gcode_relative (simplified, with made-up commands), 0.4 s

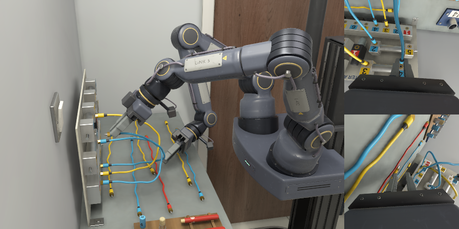R 455 -20 47, 77 48 -42, 4 62 79, 23. L 625 159 266, 71 0 -71, -1 100 0, 11. Base. Camera 617 1055 727, -15 -89 -42, -99 17 0

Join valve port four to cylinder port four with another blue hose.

T1 G91 G1 X-0.3 Y-0.3 Z0.1
T2 G91 G1 X17.1 Y0.8 Z5.2 A0.0 B0.0 C-0.5 S0.0
